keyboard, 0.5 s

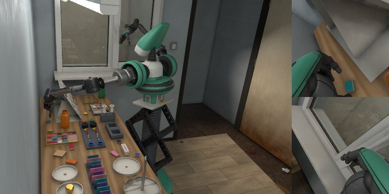R -154 411 2342, 0 100 0, -77 0 64, 96, tips 15 -12 123, 21 106 124, 4 106 125, -13 107 122, -28 104 102. L -624 859 1714, -11 99 -2, 22 0 -97, 32, tips 15 -15 125, 15 -79 125, 6 -44 74, -10 -41 66, -22 -39 59. Base. Camera 933, 3 36 93, 100 -9 0

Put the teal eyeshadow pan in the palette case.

L> a17 f27 w3 q2
